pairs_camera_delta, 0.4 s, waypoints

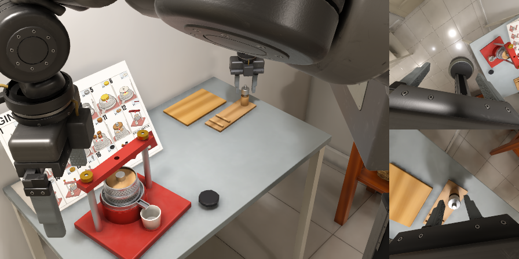R 176 -141 1547, 2 79 61, 100 -4 3, 46. L -158 74 550, 3 79 61, 1 -61 79, 110. Base. Camera 909, -2 -79 -61

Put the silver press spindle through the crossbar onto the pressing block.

R: position x=+0 y=+0 z=+0 rotation rx=+0.2 ry=+0.0 rz=+0.0 grip=-27 | L: position x=+0 y=+0 z=+0 | base forward=+0 left=+0 turn_left=+0.0
